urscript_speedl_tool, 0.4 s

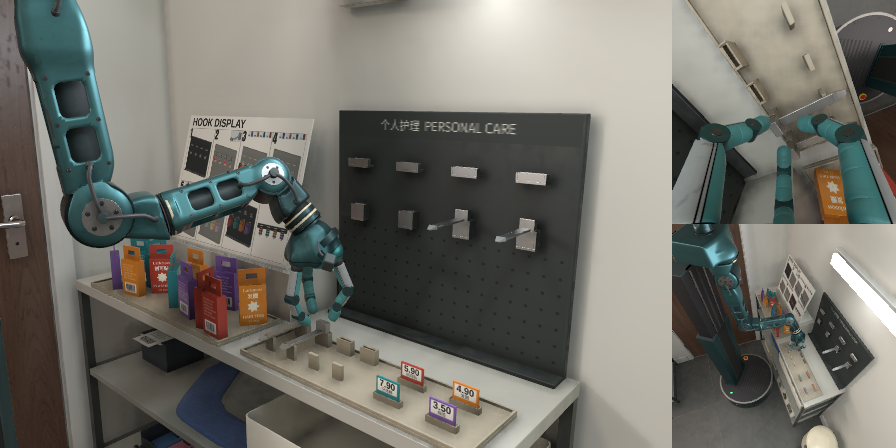R -33 355 920, 5 100 6, -98 3 21, 38, tips 0 -27 153, 23 14 153, -24 14 152. Base. Camera 427, 0 21 98, 100 0 0

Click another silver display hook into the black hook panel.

speedl(in_tool([-0.002, -0.001, 0.042, 0.00, 0.00, 0.02]), a=5)
rq_move(189)
set_thumb([0.000, 0.000, 0.000])
set_index([0.000, 0.000, 0.000])
set_middle([0.000, 0.000, 0.000])
set_base([0.000, 0.000, 0.000])
